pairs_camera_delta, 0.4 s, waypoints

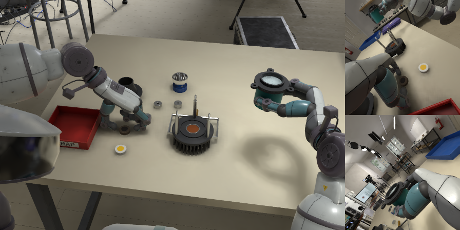R 241 -50 902, -76 -26 60, 63 -51 58, 58, tips 25 18 153, 30 96 154, 5 96 154. L -137 42 1076, 0 75 66, -100 -5 6, 29, tips 24 -24 133, 25 -92 135, 9 -55 91. Base. Camera 746, 0 -75 -66

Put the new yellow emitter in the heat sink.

R: position x=+0 y=+0 z=+0 rotation rx=+0.0 ry=-0.1 rz=-0.1 grip=-15 thumb thumb_x=+3 thumb_y=+43 thumb_z=-11 index index_x=+0 index_y=-25 index_z=-5 middle middle_x=+1 middle_y=-14 middle_z=-4 | L: position x=+0 y=-13 z=-27 grip=-4 thumb thumb_x=+0 thumb_y=-3 thumb_z=+0 index index_x=+0 index_y=+1 index_z=+0 middle middle_x=+0 middle_y=+0 middle_z=+2 | base forward=+0 left=+0 turn_left=+0.0
